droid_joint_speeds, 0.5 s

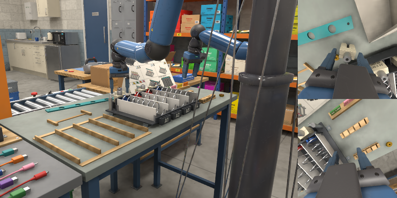R joints -27 -10 121 -6 -99 25, 384 -90 991, 22 -1 -97, 0 -100 1, 58. L joints 5 13 81 0 -95 -22, 518 253 915, 0 0 -100, -30 -96 0, 67. Torso joints 830. Base. Camera -633 744 1219, 83 -48 -27, -50 -87 1

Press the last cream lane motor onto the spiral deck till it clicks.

[0.00, 0.00, 0.00, 0.00, 0.00, 0.00, 0.38, 0.00, 0.01, -0.10, 0.00, 0.09, 0.00, 0.28, 0.000, 0.000, 0.000, 0.000]
